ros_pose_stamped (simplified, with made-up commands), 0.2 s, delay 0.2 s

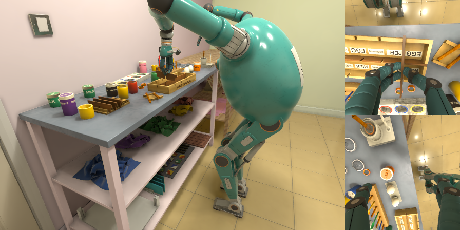R 372 -364 1043, 0 -1 -100, -99 17 0, 126, tips 0 -75 146, 12 74 147, -12 74 147. L 417 183 940, 10 -6 -99, 7 100 -5, 0, tips 0 8 145, 12 -8 146, -12 -8 146. Base. Camera -121 1109 1167, 44 -80 -41, -88 -47 -3
right_pose: {position: {x: 0.3715, y: -0.3637, z: 1.0425}, orientation: {x: 0.645, y: -0.764, z: 0.001, w: 0.003}}
right_gripper: {position: 0.1261}
right_thumb: {thumb_x: 0.0000, thumb_y: -0.0749, thumb_z: 0.1456}
right_index: {index_x: 0.0115, index_y: 0.0737, index_z: 0.1467}
right_middle: {middle_x: -0.0115, middle_y: 0.0737, middle_z: 0.1467}
left_pose: {position: {x: 0.4170, y: 0.1826, z: 0.9400}, orientation: {x: 0.032, y: 0.998, z: -0.027, w: 0.049}}
left_gripper: {position: 0.0000}
left_thumb: {thumb_x: 0.0000, thumb_y: 0.0082, thumb_z: 0.1446}
left_index: {index_x: 0.0115, index_y: -0.0080, index_z: 0.1464}
left_middle: {middle_x: -0.0115, middle_y: -0.0082, middle_z: 0.1460}
base: {forward: 0.0000, left: 0.0000, turn_left: 0.000}

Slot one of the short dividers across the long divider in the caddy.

right_pose: {position: {x: 0.3714, y: -0.3639, z: 1.0427}, orientation: {x: 0.645, y: -0.764, z: 0.000, w: 0.003}}
right_index: {index_x: 0.0115, index_y: 0.0736, index_z: 0.1468}
right_middle: {middle_x: -0.0115, middle_y: 0.0736, middle_z: 0.1468}
left_pose: {position: {x: 0.4200, y: 0.1825, z: 0.9361}, orientation: {x: 0.032, y: 0.998, z: -0.027, w: 0.049}}
left_thumb: {thumb_x: 0.0000, thumb_y: -0.0103, thumb_z: 0.1347}
left_index: {index_x: 0.0115, index_y: 0.0078, index_z: 0.1393}
left_middle: {middle_x: -0.0115, middle_y: 0.0067, middle_z: 0.1393}
base: {forward: 0.0002, left: 0.0001, turn_left: 0.000}
